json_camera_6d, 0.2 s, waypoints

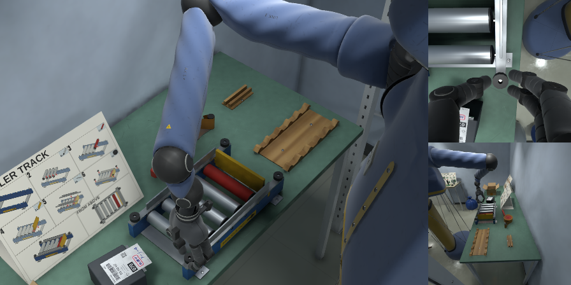R -66 296 1607, -1 69 72, 71 52 -48, 29, tips 0 -26 176, 15 25 178, -15 25 178. Base. Camera 1460, 1 -70 -72
{"arm": {"position": [-0.066, 0.296, 1.607], "rotation": [0.705, -0.507, 0.496, 0.709, 0.516, -0.481], "gripper": 0.029, "thumb": [0.000, -0.026, 0.176], "index": [0.015, 0.025, 0.178], "middle": [-0.015, 0.025, 0.178]}, "base": [0.000, 0.000, 0.000]}

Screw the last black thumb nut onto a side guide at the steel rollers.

{"arm": {"position": [-0.067, 0.296, 1.607], "rotation": [0.356, -0.675, 0.646, 0.934, 0.268, -0.234], "gripper": 0.028, "thumb": [0.000, -0.026, 0.176], "index": [0.015, 0.024, 0.178], "middle": [-0.015, 0.025, 0.178]}, "base": [0.000, 0.000, 0.000]}
